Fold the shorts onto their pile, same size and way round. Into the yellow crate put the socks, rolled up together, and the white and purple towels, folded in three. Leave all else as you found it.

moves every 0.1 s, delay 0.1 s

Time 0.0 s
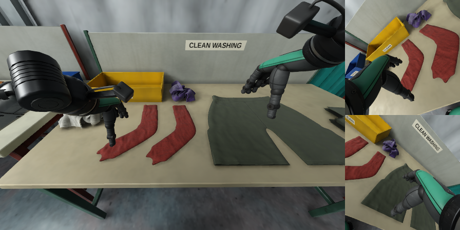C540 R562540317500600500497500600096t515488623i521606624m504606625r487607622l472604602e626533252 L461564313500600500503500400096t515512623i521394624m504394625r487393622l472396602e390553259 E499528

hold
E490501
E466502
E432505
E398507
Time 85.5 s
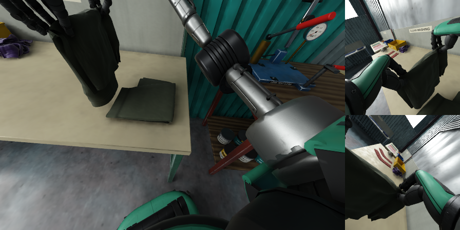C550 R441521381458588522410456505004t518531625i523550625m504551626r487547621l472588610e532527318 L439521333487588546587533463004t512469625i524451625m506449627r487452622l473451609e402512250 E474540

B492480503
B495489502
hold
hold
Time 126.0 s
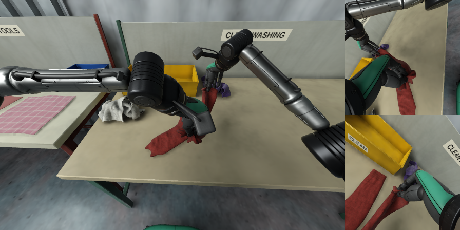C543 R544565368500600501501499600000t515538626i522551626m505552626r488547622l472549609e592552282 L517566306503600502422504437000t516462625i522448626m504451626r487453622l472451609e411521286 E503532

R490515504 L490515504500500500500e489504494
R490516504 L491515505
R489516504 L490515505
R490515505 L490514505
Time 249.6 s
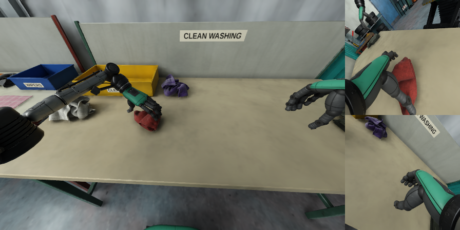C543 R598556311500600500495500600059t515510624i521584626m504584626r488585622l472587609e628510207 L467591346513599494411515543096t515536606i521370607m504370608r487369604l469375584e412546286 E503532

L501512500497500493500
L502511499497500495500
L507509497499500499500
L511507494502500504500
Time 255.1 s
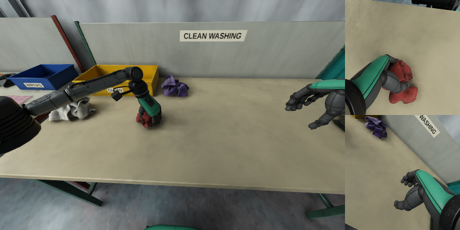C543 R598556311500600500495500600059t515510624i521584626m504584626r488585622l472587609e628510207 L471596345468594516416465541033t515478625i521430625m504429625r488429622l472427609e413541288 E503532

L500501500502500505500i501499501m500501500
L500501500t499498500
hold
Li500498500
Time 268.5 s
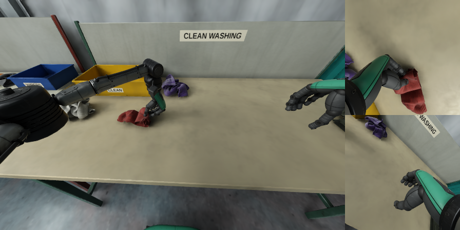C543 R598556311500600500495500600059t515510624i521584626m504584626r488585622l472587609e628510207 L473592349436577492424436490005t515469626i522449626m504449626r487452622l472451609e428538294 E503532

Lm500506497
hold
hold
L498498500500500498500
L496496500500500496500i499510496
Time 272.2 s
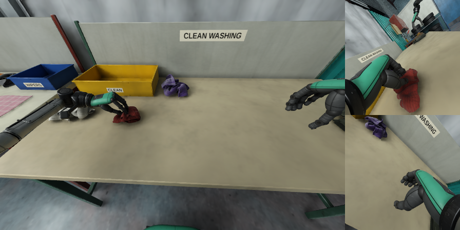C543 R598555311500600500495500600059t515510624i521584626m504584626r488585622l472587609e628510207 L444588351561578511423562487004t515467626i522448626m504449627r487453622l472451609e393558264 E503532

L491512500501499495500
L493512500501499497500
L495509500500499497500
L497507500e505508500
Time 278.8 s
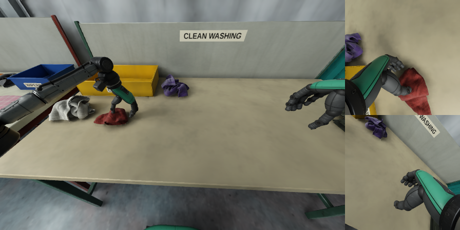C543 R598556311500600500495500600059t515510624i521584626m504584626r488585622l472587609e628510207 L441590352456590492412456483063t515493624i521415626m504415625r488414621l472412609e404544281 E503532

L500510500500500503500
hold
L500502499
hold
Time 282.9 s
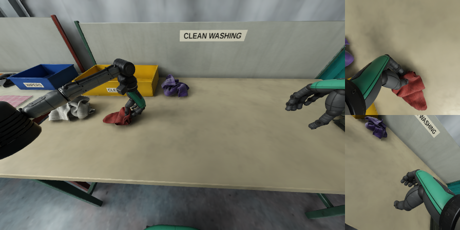C543 R598556311500600500495500600059t515510624i521584626m504584626r488585622l472587609e628510207 L452592350442581492420441488005t515469626i521450626m504448626r488452622l472452609e412543287 E503532

L521498499500501496500
L523498498501501496500
L523498498501500495500
L521497499501500495500
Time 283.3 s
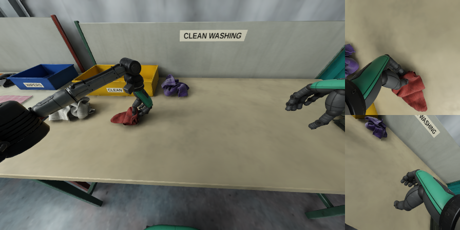C543 R598556311500600500495500600059t515510624i521584626m504584626r488585622l472587609e628510207 L461591349446584493417446488005t515469626i521450626m504448626r488452622l472452609e415544288 E503532

L518497499500501496500e505498502
L514497499500501496500
L509496499501501494500
L504494500502500491500
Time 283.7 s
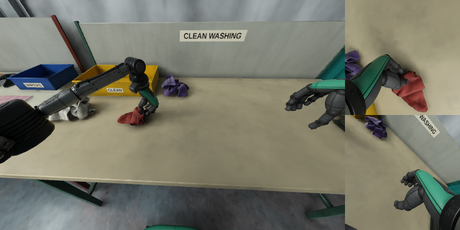C543 R598556311500600500495500600059t515510624i521584626m504584626r488585622l472587609e628510207 L468590349452587494413451489005t515469626i521450626m504448626r488452622l472452609e418544290 E503532

L500493499501500489500
L499492499501500488500
L499491499501500487500
L498492500502500487500
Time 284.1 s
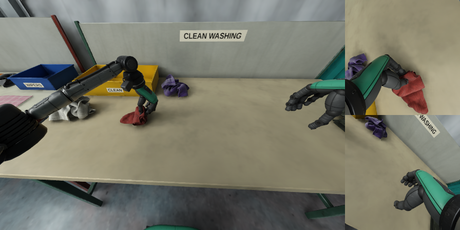C543 R598556311500600500495500600059t515510624i521584626m504584626r488585622l472587609e628510207 L469587349466594496407465488005t515469626i521450626m504448626r488453622l472452609e414545287 E503532

L495493500501500487500
L492494500501500487500
L490494500501500488500
L488495500501500488500
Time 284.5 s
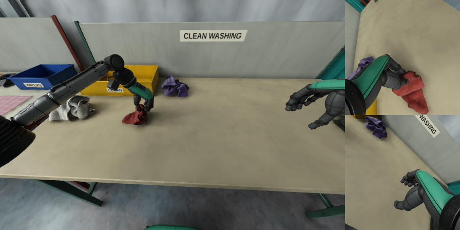C543 R598556311500600500495500600059t515510624i521584626m504584626r488585622l472587609e628510207 L468585349483599498402483487005t515469626i521450626m504448626r488453622l472452609e408548283 E503532

L487495500502500487500
L487497500501500487500
L487498500501500488500
L488499500501500488500
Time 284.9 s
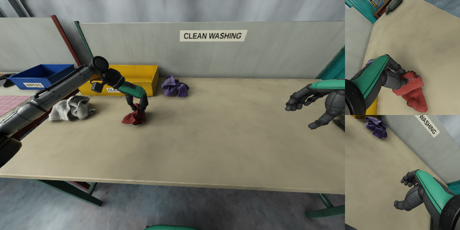C543 R598556311500600500495500600059t515510624i521584626m504584626r488585622l472587609e628510207 L463583350501600500401501487004t515468626i521450626m504448626r488453622l472452609e402550278 E503532

L488500500502500488500
L488500500501500487500
L488501500501500487500e491504489
L488501500501500487500
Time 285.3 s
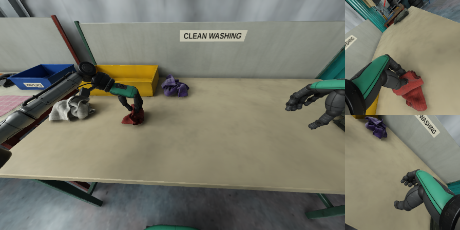C543 R598556311500600500495500600059t515510624i521584626m504584626r488585622l472587609e628510207 L459583350518598502403518487004t515468626i521450626m504448626r488453622l472452609e398553273 E503532

L488501500502500488500
L488502499501500488500
L488502500501500488500
L488502500501500487500
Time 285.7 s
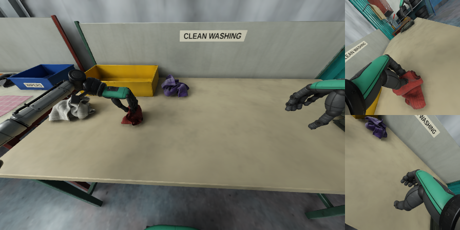C543 R598556311500600500495500600059t515510624i521584626m504584626r488585622l472587609e628510207 L455584350535594505407535488004t515468626i521450626m504448626r488453622l472452609e395555269 E503532

L487503500502500487500
L487506500502500488500
L487507500501500488500
L488508500501500487500
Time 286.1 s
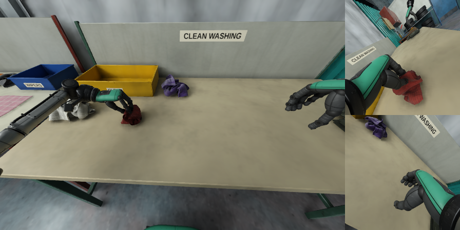C543 R598556311500600500495500600059t515510624i521584626m504584626r488585622l472587609e628510207 L450585350551586507415551489004t515468626i521450626m504448626r488453622l472452609e394559266 E503532

L487510500501500488500
L488511500501500489500
L489512501501500491500
L491514500501501493500
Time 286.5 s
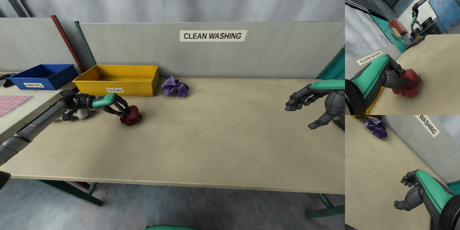C543 R598556311500600500495500600059t515510624i521584626m504584626r488585622l472587609e628510207 L446589350564576509424565490004t515468626i521450626m504448626r488453622l472452609e396564265 E503532

L493513500501501495500
L495511500500500496500
L497508500
L498504500500500499500
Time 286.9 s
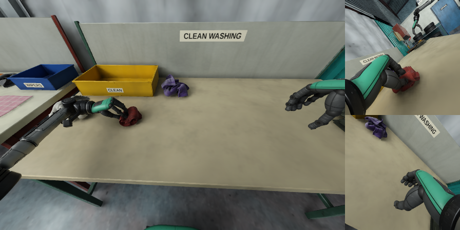C543 R598556311500600500495500600059t515510624i521584626m504584626r488585622l472587609e628510207 L443594350570571509429570491004t515468626i521450626m504448626r488453622l472452609e399567266 E503532

hold
hold
hold
L499499500499500506500
L499498499499500511500t501487496i499506498m500502498r499497500l500496501
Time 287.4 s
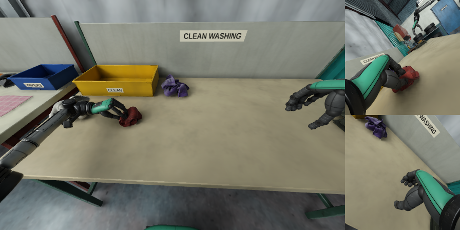C543 R598556311500600500495500600059t515510624i521584626m504584626r488585622l472587609e628510207 L443594350570571509430571491004t515468626i521450626m504448626r488453622l472452609e399567266 E503532

L499497499499500513500t501497498i500494500m500492499r499490500l499490501e489486497
L499498499498500513500t500506499i500484501m500488500r499481500l499479501
L498496499498500513500t500510499i500482499m500485499r499478501l500478500
L499496499498500514500t500511499i500483498m500486499r501487499l501486499
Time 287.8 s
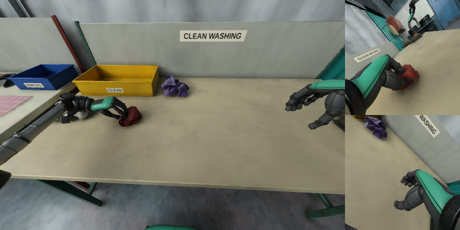C543 R598556311500600500495500600059t515510624i521584626m504584626r488585622l472587609e628510207 L442594350557582508419558490011t515468625i521443626m504441626r487443622l471441610e396563265 E503532

L500496500499500514500t500505500i500492499m500490499r501494499
L500497500499500513500i500498500m500497500l501499499
L501497500499500513500m500501501
L501496500498500513500
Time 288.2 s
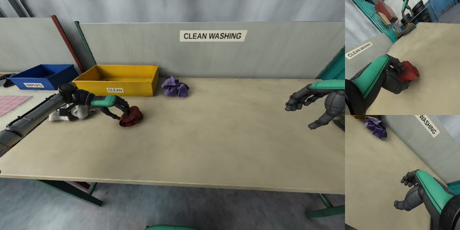C543 R598556311500600500495500600059t515510624i521584626m504584626r488585622l472587609e628510207 L441593349541591505410541489035t515477624i521429625m504427625r487430621l472427609e394559265 E503532

L501496500498500513500
L500496500499500513500
L500496500499500514500
L500495500499499514500
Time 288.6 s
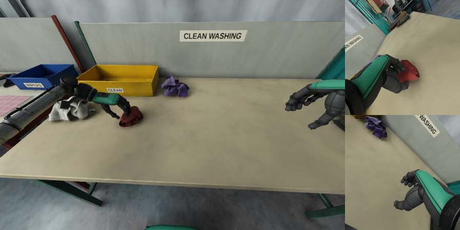C543 R598556311500600500495500600059t515510624i521584626m504584626r488585622l472587609e628510207 L440592349523597503404524488033t515477624i521430625m504429626r487429621l472427609e394555267 E503532

L500494499498500513500
L499493500499500512500
L500495500499500508500
hold
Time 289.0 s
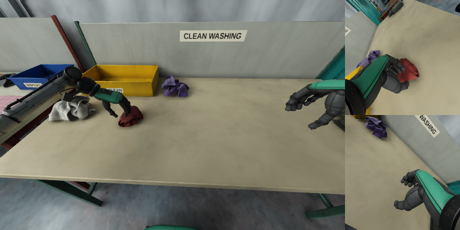C543 R598556311500600500495500600059t515510624i521584626m504584626r488585622l472587609e628510207 L440590349505600501401505487033t515477624i521430625m504429626r487429621l472427609e394552269 E503532

hold
hold
L501499500t500502500i500498500m500498500r500498500l500498500
L502498500t500507500i500492500m500492500r500492500l500492500
L503496500500500501500t500513500i500487500m500487500r500487500l500487500
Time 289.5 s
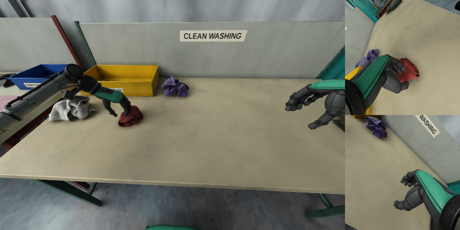C543 R598556311500600500495500600059t515510624i521584626m504584626r488585622l472587609e628510207 L440589349502600500401502487033t515477624i521429625m504429626r487429622l472427609e394551270 E503532

L503494500t500517500i500484500m500484500r500485500l500484499
L504493501t500518500i500483500m500483500r500483500l500485497
L505493501t500518500i500482500m500482500r500482500l500486495
L505493501500500501500t500518498i500483499m500482499r500485500l500487494
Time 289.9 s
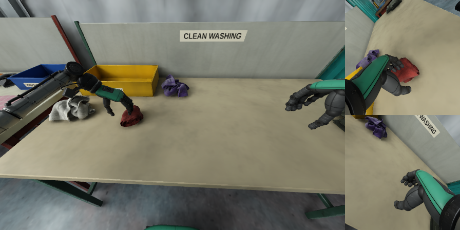C543 R598556311500600500495500600059t515510624i521584626m504584626r488585622l472587609e628510207 L441587349501600500401501487068t515495625i521412625m504412626r487412622l472409608e395551271 E503532

L505493501t501517495i500483495m500482496r500484497l500487493
L505493501t500517493i500485493m500484494r500482493l500487491
L505493500t500512494i500490494m500489494r500488495
L505493500i500492495r500492496l500493495
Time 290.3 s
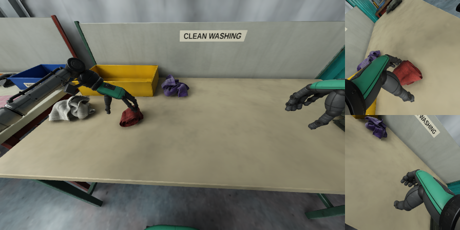C543 R598556311500600500495500600059t515510624i521584626m504584626r488585622l472587609e628510207 L443584350500600500401500487096t515516621i521391623m504389623r487390619l472392600e396550272 E503532

L505493500i500495496
L505493501i500496497m500499500
L506493501i500496497
L506494500i500496497
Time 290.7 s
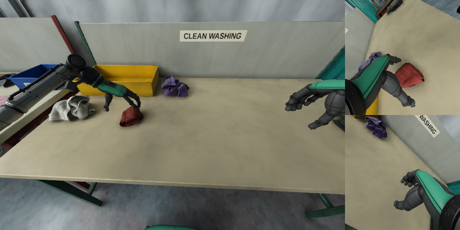C543 R598556311500600500495500600059t515510624i521584626m504584626r488585622l472587609e628510207 L445582350500600500401500487096t515523617i521387621m504383619r487382615l472385595e397549273 E503532

L506496500i500496497
L506497500i500496497e501496502
L507499500i500496497
L507499500i501496497
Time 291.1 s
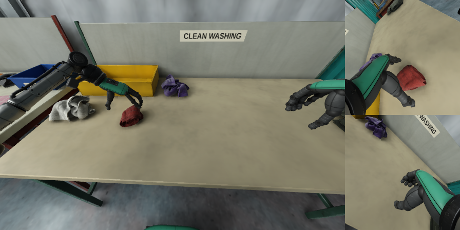C543 R598556311500600500495500600059t515510624i521584626m504584626r488585622l472587609e628510207 L448580350500600500401500487096t515523617i521387621m504383619r487382615l472385595e397549274 E503532

L507501500i501496497
L506500500i501496497
L505500500i500497497
Li500497497
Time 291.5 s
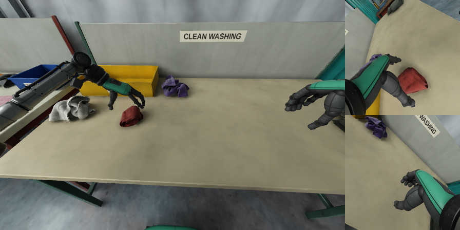C543 R598556311500600500495500600059t515510624i521584626m504584626r488585622l472587609e628510207 L450580351500600500401500487096t515523617i521387621m504383619r487382615l472385595e398549275 E503532

Li500496497
Li500496497
Li500496497
Li500496497
L500503500500501500500i500496497
L500506500i500496497
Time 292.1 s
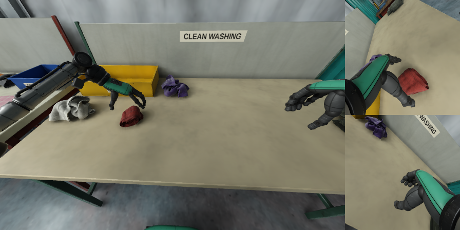C543 R598556311500600500495500600059t515510624i521584626m504584626r488585622l472587609e628510207 L451580351501600500401501487096t515523617i521387621m504383619r487382615l472385595e398549275 E503532

L501511501500502500500i500496497
L501514502i501496497
L502518501500502500500i501496497
L501519501500502500500i500496497
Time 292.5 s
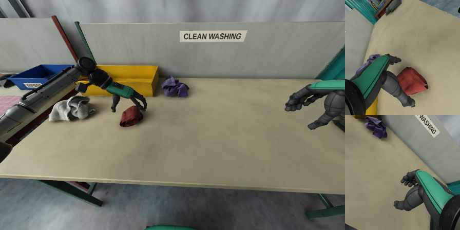C543 R598556311500600500495500600059t515510624i521584626m504584626r488585622l472587609e628510207 L451585351500600500401500489096t515523617i521387621m504383619r487382615l472385595e399550275 E503532

L501520500500502500500i500497497
L501519500500502500500i500497497
L501518500i500496497
L501517500i500496497
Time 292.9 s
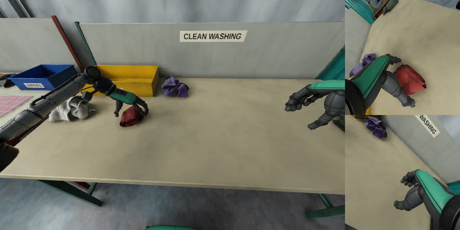C543 R598556311500600500495500600059t515510624i521584626m504584626r488585622l472587609e628510207 L452593351500600500400500492096t515523617i521388621m504383619r487382615l472385595e400553275 E503532

L500513500i500496497
L500509500i501496497
L500504500i501496497
Li501496497
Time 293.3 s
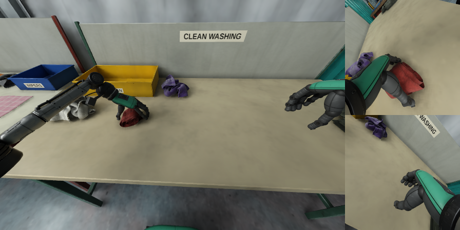C543 R598556311500600500495500600059t515510624i521584626m504584626r488585622l472587609e628510207 L452598351500600500400500492096t515523617i521387621m504383619r487382615l472385595e401555275 E503532

Li500496497
Li500496497
Lt500497502i500503502m500503502r500503502l500503502
Lt500491505i500515504m500509505r500508505l500508506
Lt500488506i500518504m500513506r500512506l500511508
Lt500489505i500511502m500513504r500512504l500510507
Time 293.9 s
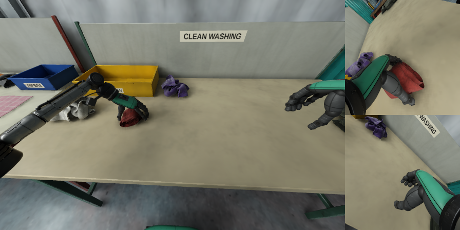C543 R598556311500600500495500600059t515510624i521584626m504584626r488585622l472587609e628510207 L452599351500600500400500492096t515518620i521397624m504388623r487387618l472391599e401555275 E503532

Lt500488503i500507501m500511502r500512502l500509506
Lt500489501i500509500m500511500r500511501l500508504
Lt500491501i500512500m500512500r500513500l500508504
Lt500489500i500510500m500512500r500512500l500506503
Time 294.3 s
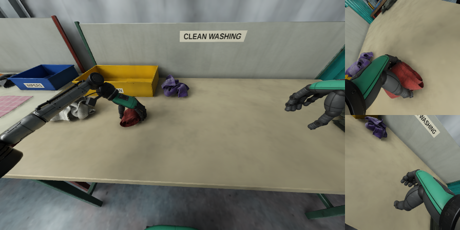C543 R598556311500600500495500600059t515510624i521584626m504584626r488585622l472587609e628510207 L452598351500600500400500492081t515503624i521410626m504404625r487403622l472403606e401555275 E503532

Lt500488500i500511500m500512500r500512500l501507503
Lt500489500i500505500m500512500r500512500l501510502
Lt500490500i500505500m500511500r500510500l500511501
Lt500491500i500503500m500505500r500505500l500510500
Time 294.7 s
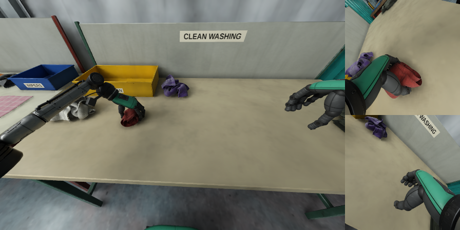C543 R598556311500600500495500600059t515510624i521584626m504584626r488585622l472587609e628510207 L452598351500600500400500492056t515491625i521421626m504419625r487419622l473414610e401555275 E503532

Lt500499500i500502500m500500499r500506500l500504500
Lt501495499i500505499m500501499r500507500l500507500
Lt501491499i500508499m500504500r500507500l500507500
Lt501489499
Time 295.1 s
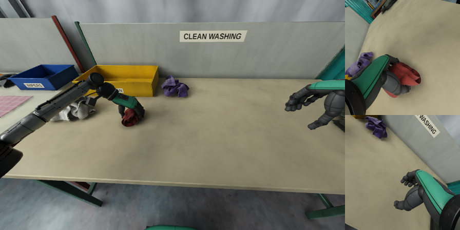C543 R598556311500600500495500600059t515510624i521584626m504584626r488585622l472587609e628510207 L452598351500600500400500492047t515486624i521425625m504422625r487426622l473423610e401555275 E503532

Lt500490499i500507499m500505500r500504500l500505500
L500499500t500495500i500505500m500505500r500505500l500505500
Lt500498500r500506500l500506500
L500498500t500501500m500503500r500505500l500505500
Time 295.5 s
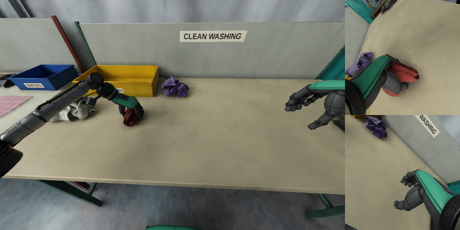C543 R598556311500600500495500600059t515510624i521584626m504584626r488585622l472587609e628510207 L452598351500600500400500492030t516476624i521433625m504428625r487432622l472430609e401555275 E503532

Li500502500m500503500r500505500l500504500
L500498500l500503500
hold
L500498500
